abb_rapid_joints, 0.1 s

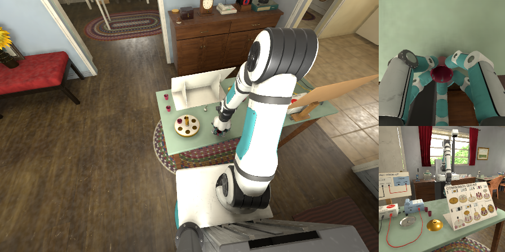R joints 10 28 132 0 20 130, 434 -64 48, 0 0 -100, -76 -65 0, 29, tips 0 -23 146, 21 -7 146, 14 18 146, -13 18 146, -21 -7 146. Torso joints 685. Base. Camera 11 178 837, 52 -6 -85, -12 -99 0
MoveAbsJ [9.7,28.0,131.6,-0.5,20.2,130.0], vmax, fine, tool0;
g_MoveTo 28.8;
Set_thumb [0.0,-22.6,146.0];
Set_index [21.3,-7.1,145.9];
Set_middle [13.7,17.5,146.0];
Set_ring [-12.9,18.3,145.9];
Set_little [-21.4,-6.9,146.3];
Set_torso [685.0];
Set_base [0.0,0.0,0.0];

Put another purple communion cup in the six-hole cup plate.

MoveAbsJ [6.6,23.3,132.2,-0.5,24.3,132.7], vmax, fine, tool0;
g_MoveTo 14.3;
Set_thumb [0.0,-18.3,144.0];
Set_index [15.5,-4.9,143.2];
Set_middle [9.1,11.9,142.6];
Set_ring [-9.1,13.5,143.4];
Set_little [-14.4,-4.9,143.6];
